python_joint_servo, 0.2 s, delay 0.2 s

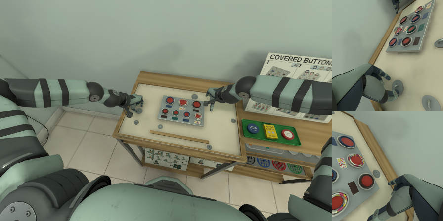R joints 112 32 52 102 39 17 -38, 563 -135 74, 0 -1 -100, 97 24 0, 58, tips 13 -10 103, 13 86 105, 5 36 62, -8 34 56. L joints 114 57 41 116 24 16 -67, 484 226 37, 0 -2 -100, -90 43 -1, 17, tips 13 -20 105, 13 -64 106, 5 -36 62, -8 -34 55. Torso joints 753. Base. Head 10 57. Camera 124 13 623, 53 9 -84, 17 -98 0
right.servo_j([1.948, 0.552, 0.909, 1.776, 0.678, 0.303, -0.662])
right.gripper.move(0.058)
right.move_thumb(0.013, -0.010, 0.103)
right.move_index(0.013, 0.086, 0.105)
right.move_middle(0.005, 0.036, 0.062)
right.move_ring(-0.008, 0.034, 0.056)
left.servo_j([1.997, 0.998, 0.709, 2.031, 0.426, 0.282, -1.174])
left.gripper.move(0.017)
left.move_thumb(0.013, -0.020, 0.105)
left.move_index(0.013, -0.064, 0.106)
left.move_middle(0.005, -0.036, 0.062)
left.move_ring(-0.008, -0.034, 0.055)
torso.move(0.753)
base.move(0.000, 0.000, 0.000)
head.move(0.174, 0.995)

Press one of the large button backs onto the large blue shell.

right.gripper.move(0.059)
right.move_index(0.012, 0.088, 0.104)
right.move_middle(0.005, 0.037, 0.061)
right.move_ring(-0.008, 0.034, 0.055)
left.servo_j([1.989, 0.999, 0.705, 2.030, 0.415, 0.287, -1.181])
left.gripper.move(0.007)
left.move_thumb(0.013, -0.026, 0.104)
left.move_index(0.013, -0.053, 0.105)
left.move_ring(-0.008, -0.034, 0.056)
